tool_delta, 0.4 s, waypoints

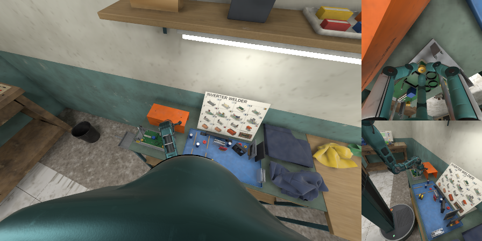R -99 812 385, -10 99 -4, -7 -4 -100, 22, tips 0 -19 153, 17 10 152, -17 10 152. Base. Camera 859, 0 84 54, 100 0 0

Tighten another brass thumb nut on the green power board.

R501500507499500492501t500500500i500500500m500500500
